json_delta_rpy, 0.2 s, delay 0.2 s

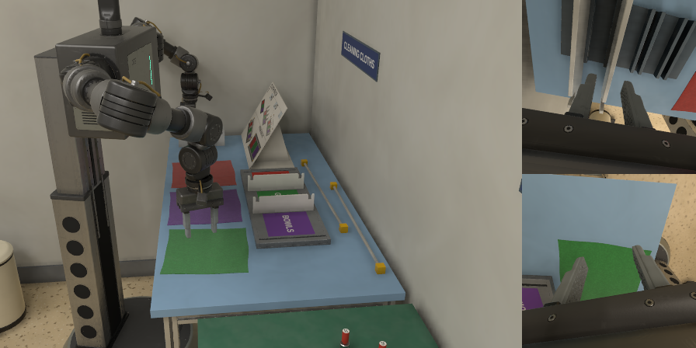R 391 -370 974, 0 0 -100, -86 -51 1, 60. L 112 632 900, -1 0 -100, 23 -97 -1, 33. Base. Camera 680 -1509 1662, -11 91 -41, 99 12 1

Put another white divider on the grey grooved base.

{"left": {"position": {"x": 0.0, "y": -0.2, "z": -1.9}}}
